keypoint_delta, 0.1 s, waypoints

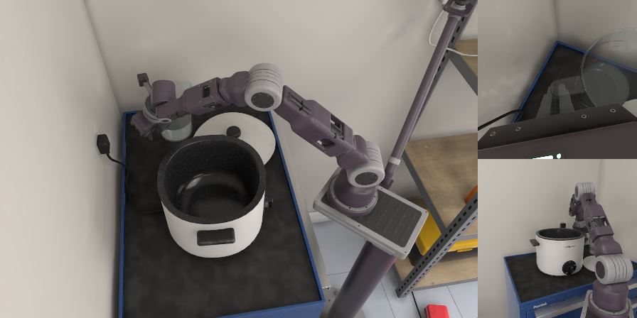R -257 856 775, -35 87 35, 68 -2 73, 10. Camera 932, 0 79 62, 100 0 0

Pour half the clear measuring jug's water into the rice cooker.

R500470500508499509495499496
